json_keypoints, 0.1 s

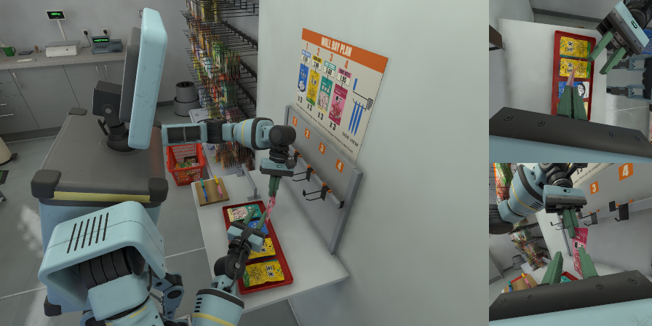R 428 -58 1014, 68 73 9, 73 -68 -3, 30. L 501 0 1037, -24 -31 -92, -96 23 17, 2. Base. Camera 207 -622 1674, 24 77 -59, 96 -29 0
{"right": {"points": [346.8, -145.2, 1002.7, 409.8, -40.6, 1014.4, 446.6, -74.7, 1012.9]}, "left": {"points": [529.8, 37.7, 1147.5, 490.4, 2.8, 1039.0, 511.3, -2.3, 1035.3]}, "base": [0.0, 0.0, 0.000]}

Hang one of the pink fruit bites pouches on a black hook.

{"right": {"points": [358.0, -137.6, 1006.1, 423.2, -34.6, 1019.2, 459.2, -69.7, 1019.6]}, "left": {"points": [535.1, 18.8, 1147.4, 505.1, -16.1, 1036.2, 524.8, -16.1, 1032.7]}, "base": [0.1, 0.0, 0.000]}
